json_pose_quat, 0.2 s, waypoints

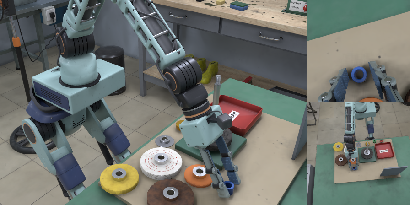R 694 -122 43, 51 0 -86, -1 -100 -1, 43. Base. Camera 922 -691 630, -53 67 -53, 78 62 0
{"arm": {"position": [0.694, -0.122, 0.043], "rotation": [0.002, -0.965, 0.006, -0.262], "gripper": 0.043}, "base": [0.000, 0.000, 0.000]}

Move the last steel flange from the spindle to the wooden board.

{"arm": {"position": [0.694, -0.122, 0.047]}}
